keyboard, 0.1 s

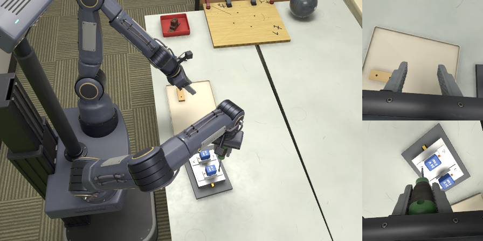R 142 1019 589, 0 100 0, -97 0 26, 32. L 37 1054 922, 54 84 8, 26 -8 -96, 51. Base. Camera 1220, 0 82 58, 100 0 0

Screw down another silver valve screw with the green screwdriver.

R> q11 x31
